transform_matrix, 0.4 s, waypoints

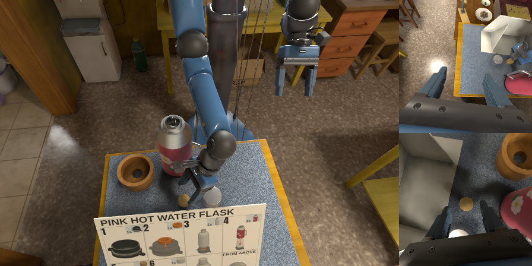R 608 -232 103, 17 -42 -89, -93 -37 0, 59. L 434 89 337, 64 -6 -77, -9 -100 1, 75. Base. Camera 873 -241 797, -57 8 -82, 11 99 2
right matrix: 0.330 -0.929 0.168 0.608 -0.829 -0.370 -0.418 -0.232 0.451 -0.001 -0.893 0.103; gripper: 0.059
left matrix: 0.767 -0.090 0.636 0.434 -0.066 -0.996 -0.061 0.089 0.639 0.005 -0.770 0.337; gripper: 0.075
base: 0.000 0.000 0.000

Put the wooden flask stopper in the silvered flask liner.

right matrix: 0.323 -0.931 0.167 0.614 -0.829 -0.364 -0.424 -0.246 0.456 -0.002 -0.890 0.054
